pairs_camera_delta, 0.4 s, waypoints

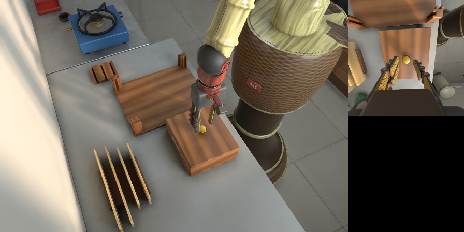R 96 20 935, -1 59 81, 92 -32 24, 46. Base. Camera 917, 0 -58 -82

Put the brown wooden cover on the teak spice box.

position x=+1 y=-38 z=-53 rotation rx=+0.5 ry=+0.0 rz=+0.0 grip=+44 | base forward=+0 left=+0 turn_left=+0.0
